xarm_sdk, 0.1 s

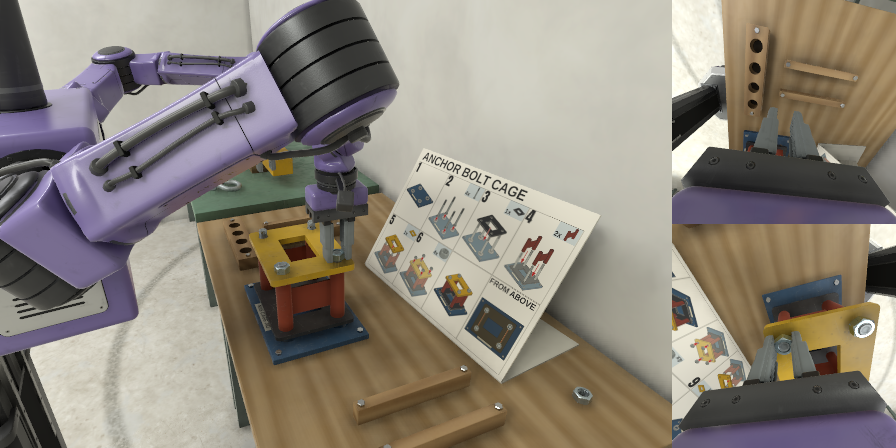R 452 -79 163, 0 0 -100, -99 15 0, 23. L 459 306 212, 0 0 -100, 100 -9 0, 20. Base. Camera 145 -677 538, 41 80 -43, 89 -46 -1
right.set_servo_cartesian([452.3, -79.0, 163.3, -180.0, -0.1, -98.5])
right.set_gripper_position(210)
left.set_servo_cartesian([459.3, 305.9, 212.2, -180.0, 0.1, 84.6])
left.set_gripper_position(182)
base.move(0.0, 0.0, 0.0)

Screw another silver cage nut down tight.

right.set_servo_cartesian([451.6, -78.4, 163.2, -180.0, -0.1, -86.0])
right.set_gripper_position(310)
left.set_servo_cartesian([459.4, 306.2, 212.1, -180.0, 0.1, 84.6])
